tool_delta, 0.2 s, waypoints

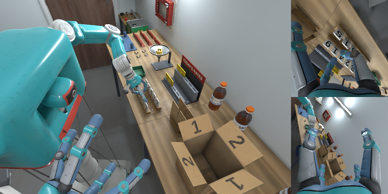R -72 258 122, 39 7 92, 92 -2 -39, 126, tips 0 -73 123, 72 0 123, 0 72 123, -72 0 123. L -32 639 643, 40 92 2, -85 38 -36, 16, tips 0 10 123, 96 0 108, 0 -19 123, -96 0 108. Base. Camera 779, -1 73 69, 100 1 0

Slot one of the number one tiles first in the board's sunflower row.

R500500500 L491504504502496502499t500500500i502500497m500500500r498500497 B500500500
